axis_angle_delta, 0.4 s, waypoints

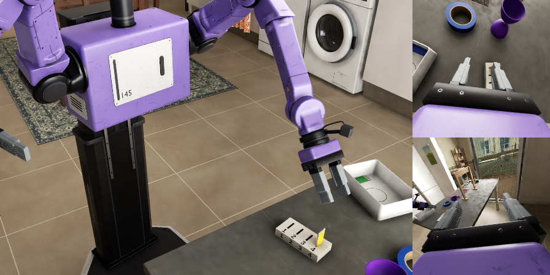R 384 -469 1151, 96 26 -7, 25 -97 -3, 94. L 670 157 928, 65 -14 -75, -12 -99 8, 48. Camera 1065 -595 1585, -64 56 -53, 66 75 0

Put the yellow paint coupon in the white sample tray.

right position: 0.0 0.0 0.0
left position: -2.2 -6.7 -3.9; rotation: 0.32 -0.72 0.62 13.7
